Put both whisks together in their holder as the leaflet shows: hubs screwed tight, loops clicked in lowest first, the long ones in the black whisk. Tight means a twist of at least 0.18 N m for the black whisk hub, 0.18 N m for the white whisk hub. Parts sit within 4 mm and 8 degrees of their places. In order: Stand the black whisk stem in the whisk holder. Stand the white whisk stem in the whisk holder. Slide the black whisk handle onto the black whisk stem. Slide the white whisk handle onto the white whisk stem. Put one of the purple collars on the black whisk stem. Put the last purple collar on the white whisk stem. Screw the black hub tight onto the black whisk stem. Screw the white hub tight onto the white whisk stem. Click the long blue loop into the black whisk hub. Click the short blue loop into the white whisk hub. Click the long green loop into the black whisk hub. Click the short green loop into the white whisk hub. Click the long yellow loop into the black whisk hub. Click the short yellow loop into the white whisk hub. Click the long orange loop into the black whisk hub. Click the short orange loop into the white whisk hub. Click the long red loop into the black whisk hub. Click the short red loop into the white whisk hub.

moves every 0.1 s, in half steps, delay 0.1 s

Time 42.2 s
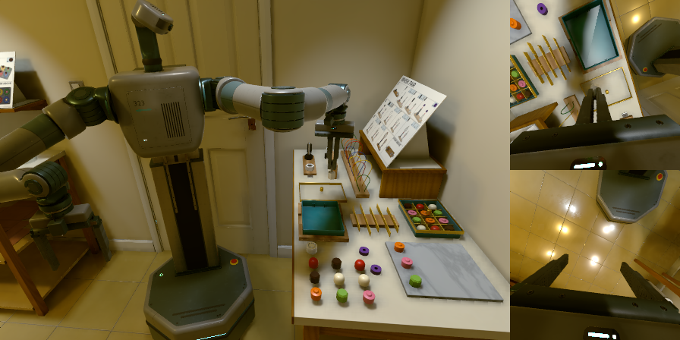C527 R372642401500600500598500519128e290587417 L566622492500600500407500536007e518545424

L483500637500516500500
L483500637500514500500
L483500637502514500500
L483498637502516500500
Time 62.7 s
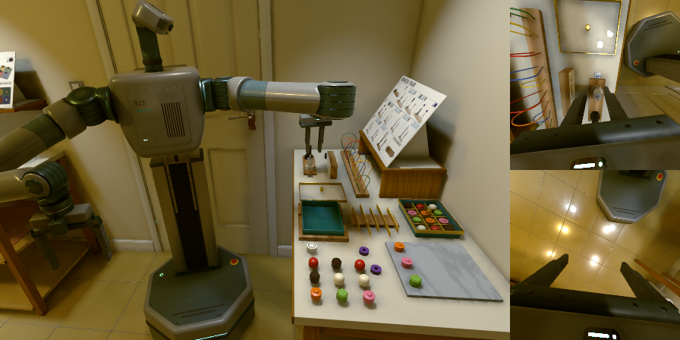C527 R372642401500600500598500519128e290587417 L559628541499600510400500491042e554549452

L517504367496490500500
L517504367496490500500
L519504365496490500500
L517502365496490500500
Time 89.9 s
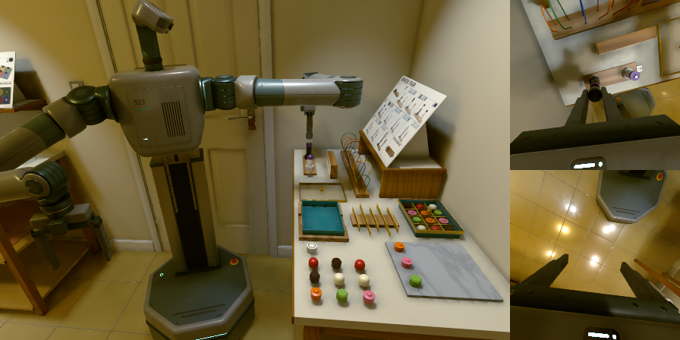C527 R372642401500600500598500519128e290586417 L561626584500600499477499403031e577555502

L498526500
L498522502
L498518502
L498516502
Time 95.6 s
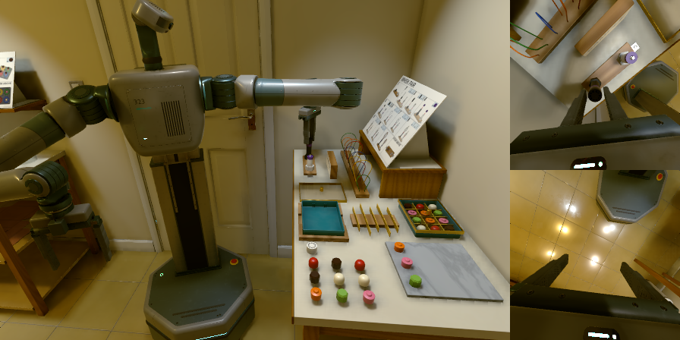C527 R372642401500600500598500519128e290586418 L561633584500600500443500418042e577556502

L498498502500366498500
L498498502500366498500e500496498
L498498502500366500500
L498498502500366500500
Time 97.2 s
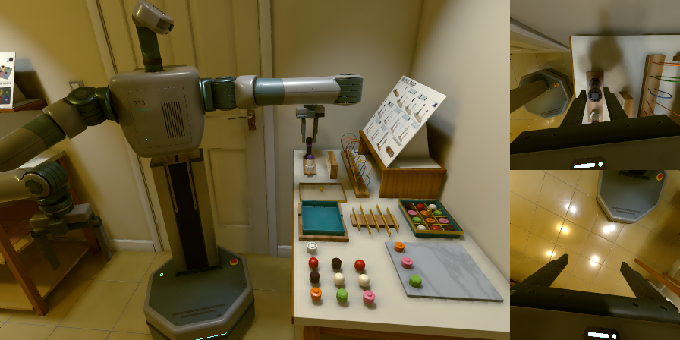C527 R372642401500600500598500519128e290587417 L561633585500600501600500502042e577553502

L498498502500500500467
hold
hold
hold
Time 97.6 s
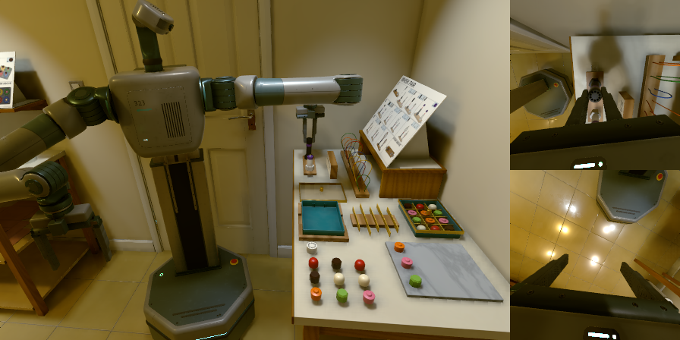C527 R372642401500600500598500519128e290587417 L561633585500600501600500501031e577553502

L498500500500532500500
L498500500500566500500
L498500500500600500500e500506500
L498500502498618500500
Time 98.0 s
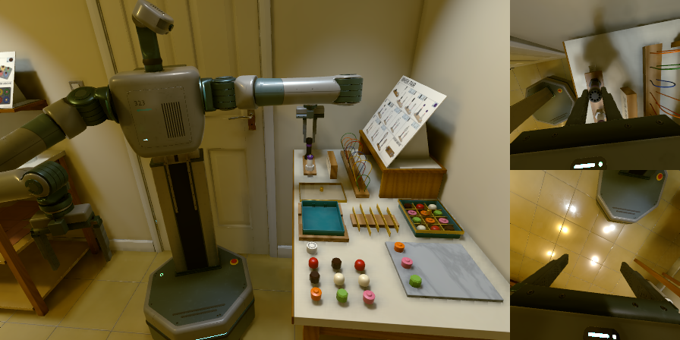C527 R372642401500600500598500519128e290587417 L561633585500600501598500478031e577553502

L498500502498628500500
L498500502500634500500
Re500500502 L498500500500634500500e498510496
L498500500500634500500
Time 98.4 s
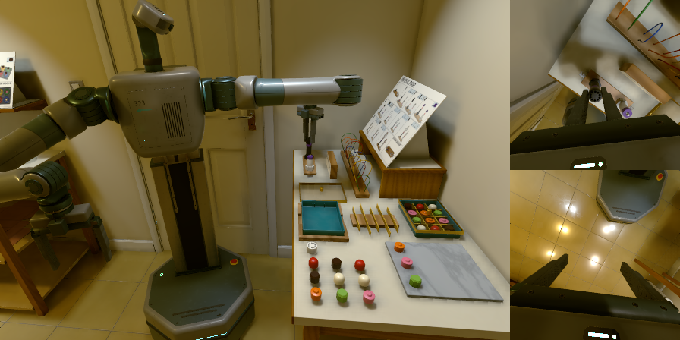C527 R372642401500600500598500519128e290587417 L561633584501600500555500417031e577554503

L498502502500634502500
L496502502500634502500
L496502502502634500500
L496500502502634500500
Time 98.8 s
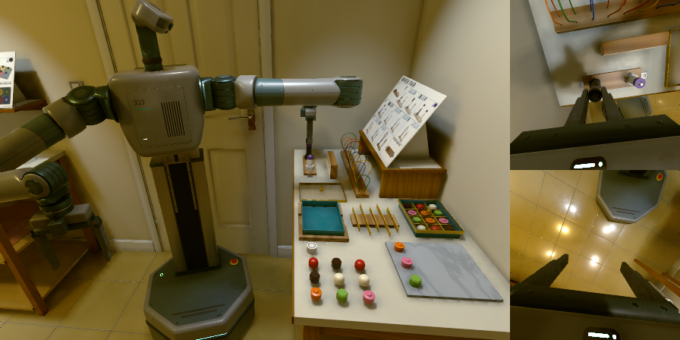C527 R372642401500600500598500519128e290587418 L561633584501600500478500402031e577555503

L496500502502634502500e498508494
L498500502502634502500
L498500504502634502500
L498500504502634500500e498510494
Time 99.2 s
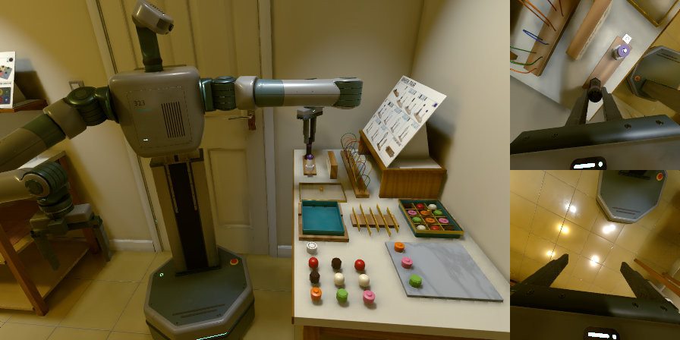C527 R372642401500600500598500519128e290587417 L561633584500600500414500448031e577556502

L498500504500634500500
L498500504502634500500
L498502504502634500500
L498502504502634500500
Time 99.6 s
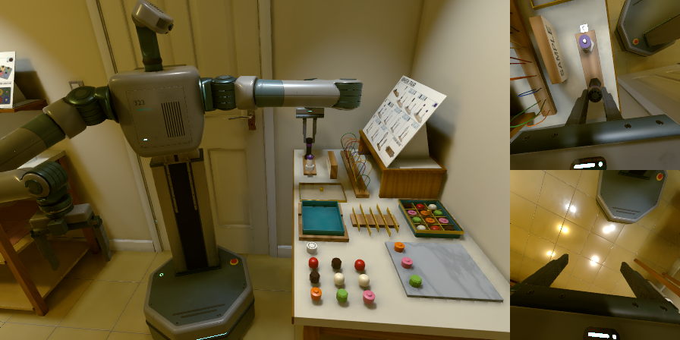C527 R372642401500600500598500519128e290587417 L561633584500600500404500526031e577557503

L498502504502634500500e499508492
L498502504502634500500
L498500504502634500500
L500500504502634500500
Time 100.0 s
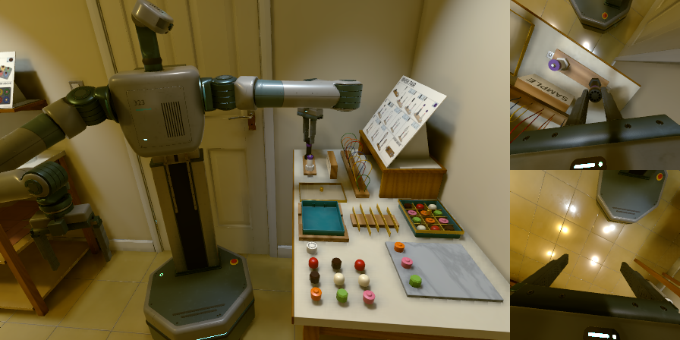C527 R372642401500600500598500519128e290587417 L561633584500600500452500588031e577558502

L500500504502634500500e499510492
L500500502502634500500
L500500502502634500500
L500500502502630500500
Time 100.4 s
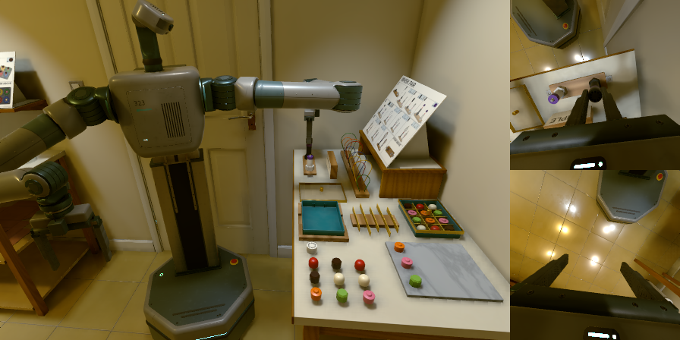C527 R372642401500600500598500519128e290587417 L561633584500600500531500595031e577559502

L500500502500610500500
L498500502500584500500e498510498
L498500502500548498500
L498500502500522498511
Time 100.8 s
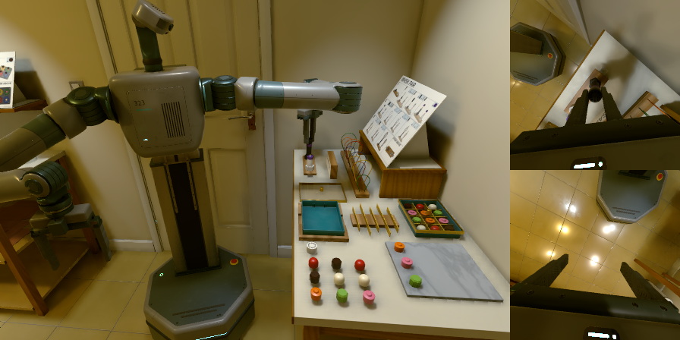C527 R372642401500600500598500519128e290587417 L561633584500600500581500559031e576560502

hold
hold
hold
L498496502500494500500
L498496502500468500500
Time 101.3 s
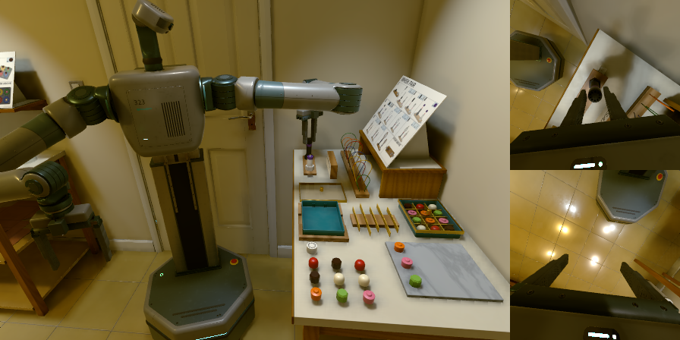C527 R372642401500600500598500519128e290587418 L561633584501600500584499555042e576560502

L498498502500436500500
L498498502500404500500
L498498502500382500500
L498498502500372500500
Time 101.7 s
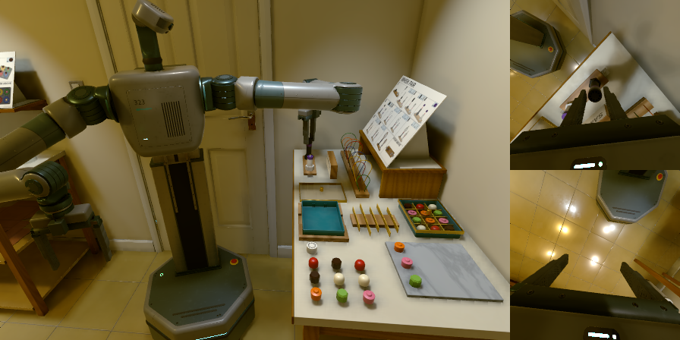C527 R372642401500600500598500519128e290587418 L561633584500600501563499578042e576560502

L498498500500366500500e498500498
L498500500498366498500
L498498500500366498500
L498500502500366498500
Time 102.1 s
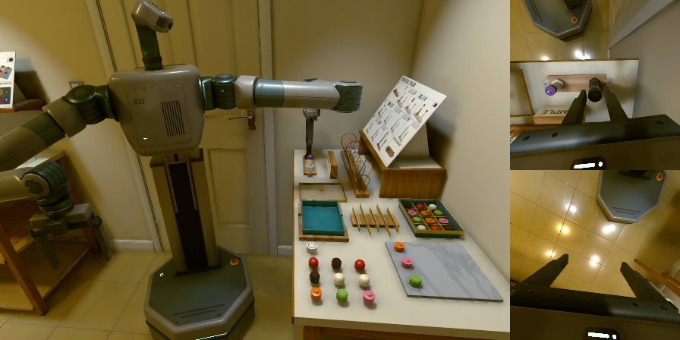C527 R372642401500600500598500519128e290586418 L561633584500600501489499599042e576559502

L498498500500366500500
L498498502498366500500e502496500
L498498502498366500500
L498498502498366498500
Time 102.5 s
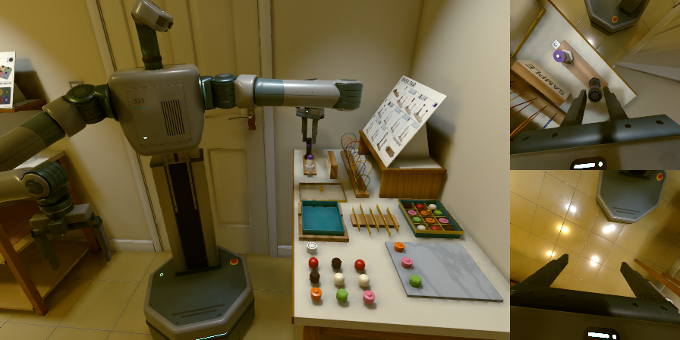C527 R372642401500600500598500519128e290586418 L561633584500600501421499561042e577557502

L498496502500366498500
L498498502500366500500
L498500502500366500500
Re500500502 L500498502500366500500e500500498
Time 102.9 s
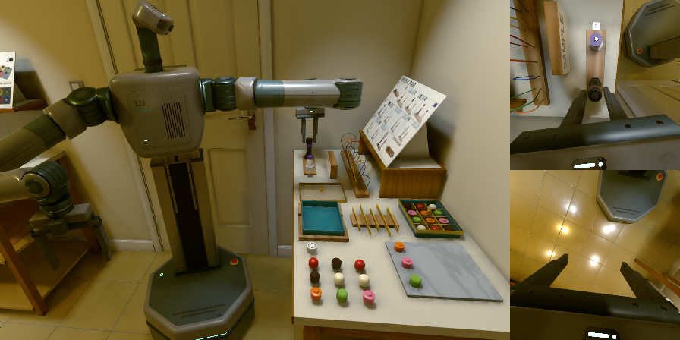C527 R372642401500600500598500519128e290587417 L561633584500600500401500485042e577556502

L500498502500366498500
L500498502500366498500
L498500502500366498500
L498498502500366498500
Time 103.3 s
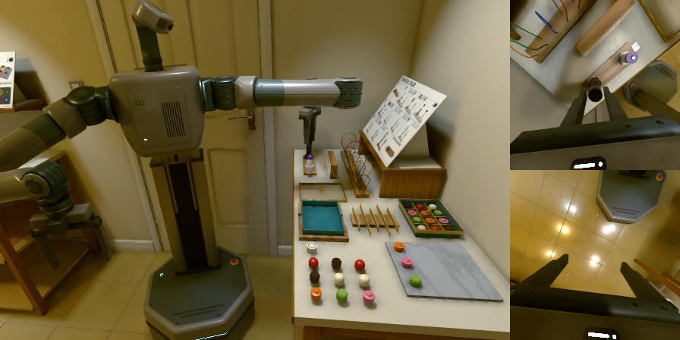C527 R372642401500600500598500519128e290587418 L561633584500600500443500418042e577556502

L498498502500366498500e498500498
L498498502498366500500
L498498502498366500500
L498500502500366500500
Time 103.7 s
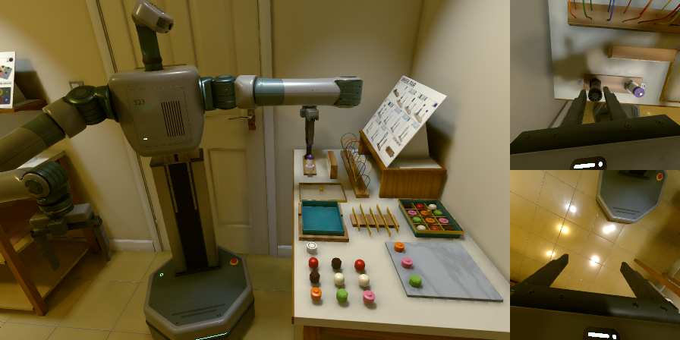C527 R372642401500600500598500519128e290587418 L561633584500600500520500402042e577555502

L496498502500366500500
L496498502500366500500e500498494
L496498502500370498500
L498498502500392498500
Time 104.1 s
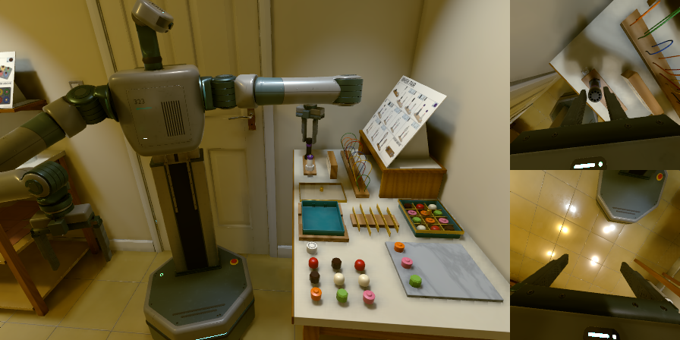C527 R372642401500600500598500519128e290587418 L561633584500600500585500447042e577553503

L498498502500418500500
L498498502500454500500
L498498502500478500500
hold
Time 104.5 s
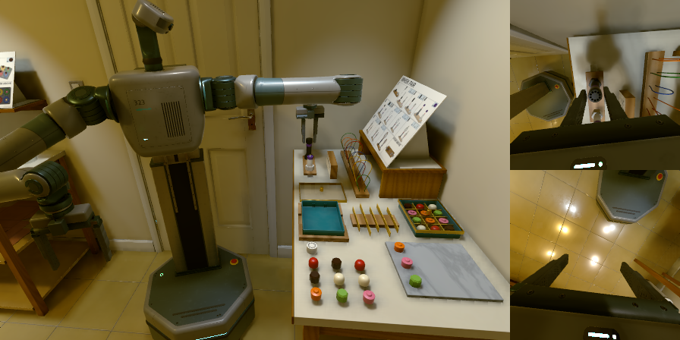C527 R372642401500600500598500519128e290587418 L561633585500600500600500499042e577553503

hold
hold
L498498502500502500460
L498498502500500500460
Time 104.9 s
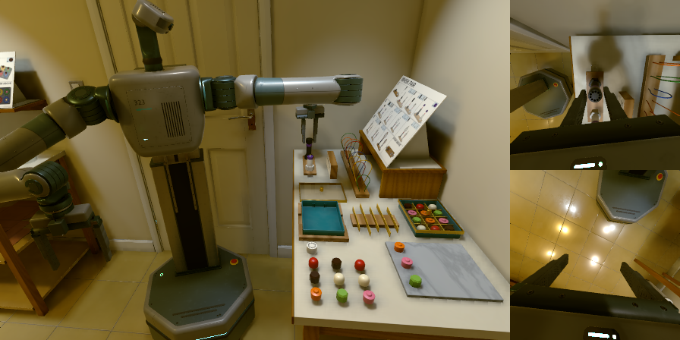C527 R372642401500600500598500519128e290587418 L561633585501600501600499502042e577553503

L498498502500500500469
hold
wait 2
L498500502500532500500
L498500502500566500500
